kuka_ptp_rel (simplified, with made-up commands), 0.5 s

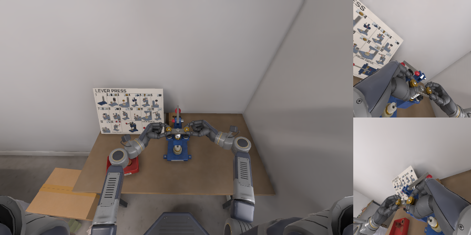R joints -15 7 29 86 80 -72 0, 486 -53 237, -8 99 -12, 100 8 0, 9, tips 15 31 123, 15 65 125, 7 45 63, -11 43 56, -22 42 51. L joints -9 -5 12 97 82 -45 4, 486 42 237, 18 -98 -12, -98 -18 -1, 9, tips 15 -31 124, 15 -64 125, 7 -45 62, -10 -43 56, -22 -41 51. Torso joints 653. Base. Head 0 49. Camera 111 0 752, 66 0 -75, 0 -100 0

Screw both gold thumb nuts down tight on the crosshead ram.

R: PTP_REL {A1 -2.92, A2 -5.98, A3 -1.52, A4 5.35, A5 1.52, A6 11.27, A7 1.91}
R: GRIP(0.0)
L: PTP_REL {A1 1.83, A2 5.26, A3 2.36, A4 -4.56, A5 0.24, A6 -11.23, A7 -1.42}
L: GRIP(0.0)
